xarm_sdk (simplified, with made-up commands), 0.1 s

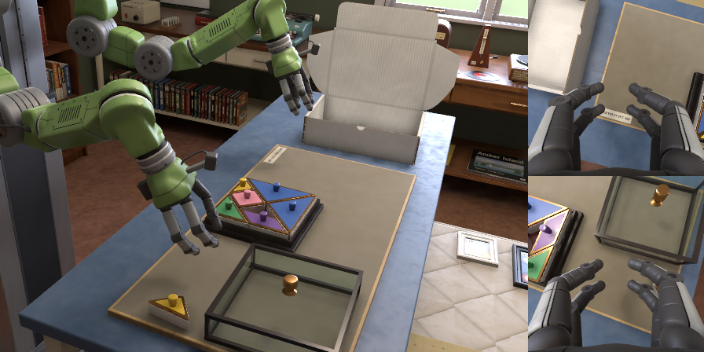R 583 -240 102, 45 17 -88, 34 -94 -1, 34, tips 18 -25 147, 18 25 147, -18 25 147, -18 -25 146. L 569 318 162, 42 10 -90, 24 -97 0, 34, tips 18 25 146, 18 -25 147, -18 -25 147, -18 25 147. Base. Camera 934 -919 620, -31 83 -46, 92 38 6
right.set_servo_cartesian([582.6, -240.5, 102.5, -179.5, -28.9, 19.9])
right.set_gripper_position(230)
right.move_thumb(18.4, -25.2, 146.6)
right.move_index(18.4, 24.8, 146.6)
right.move_middle(-18.4, 25.3, 146.9)
right.move_ring(-18.4, -24.9, 146.5)
left.set_servo_cartesian([569.0, 318.3, 162.5, -180.0, -25.8, 13.8])
left.set_gripper_position(230)
left.move_thumb(18.4, 25.3, 146.4)
left.move_index(18.4, -24.8, 146.6)
left.move_middle(-18.4, -24.9, 146.6)
left.move_ring(-18.4, 24.9, 146.7)
base.move(0.0, 0.0, 0.0)

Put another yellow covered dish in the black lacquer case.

right.set_servo_cartesian([590.7, -296.2, 101.8, -179.8, -29.2, 13.5])
right.move_thumb(18.4, -25.1, 146.6)
right.move_index(18.4, 24.7, 146.6)
right.move_middle(-18.4, 25.4, 146.9)
right.move_ring(-18.4, -25.1, 146.4)
left.set_servo_cartesian([569.1, 318.3, 162.4, -180.0, -25.8, 13.9])
left.set_gripper_position(229)
left.move_thumb(18.4, 25.4, 146.4)
left.move_index(18.4, -25.1, 146.6)
left.move_middle(-18.4, -25.0, 146.5)
left.move_ring(-18.4, 24.4, 146.3)
base.move(-0.2, -0.2, 0.0)
